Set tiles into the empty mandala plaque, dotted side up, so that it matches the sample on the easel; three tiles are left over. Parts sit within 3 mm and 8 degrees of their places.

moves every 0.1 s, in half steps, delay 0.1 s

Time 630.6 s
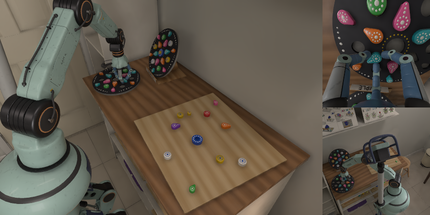C540 R442670517500600499499501600029t500477645i520511645m481511645e427554450

R500486500
R503476499t500499500i501501500m497502500
R505468496t500498501i502501501
R521468484t500497501i503501501m498501500
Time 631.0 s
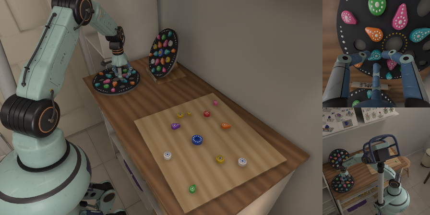C540 R442665517501600499499501600033t500476646i520512645m478513646e426551449

R542476466500498500500
R565488447500496500500i502501501
R584494433500494500500t500499500
R599498423500492500500
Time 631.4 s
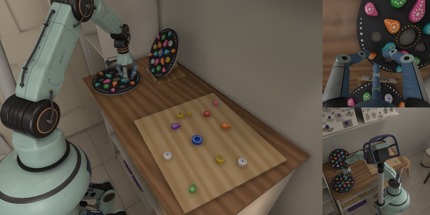C540 R453662509500600500497500600036t500474646i523513646m477513646e430547444

R604500419498492499500
R601500419498494499500m499500500
R603500416498494499500
R602500418500492500500
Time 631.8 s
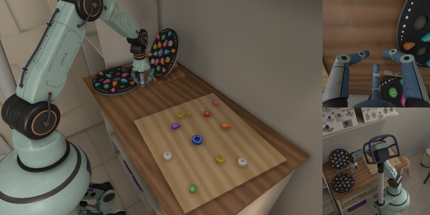C540 R478662489500600499491501600037t500473646i523513647m477513646e442543432

R605500417500492500500
R603500420498494499500
R600500421498494499500
R601500419498494499500
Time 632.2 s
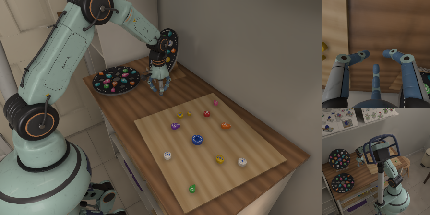C540 R500662471500600500486500599037t500473646i523513647m477513646e452544424

R603500420501494498500
R604500419501492498500
R605500417498492499500
R601500419498494499500
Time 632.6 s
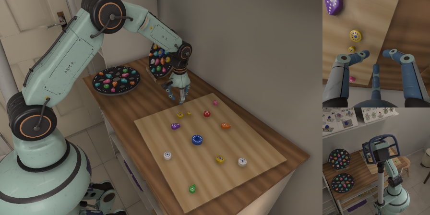C540 R520662455500600500481500598037t500473646i523513647m477513646e459547418

R600502421500494500500
R604500419501494498500
R601500419499494497500
R600500421498494499500
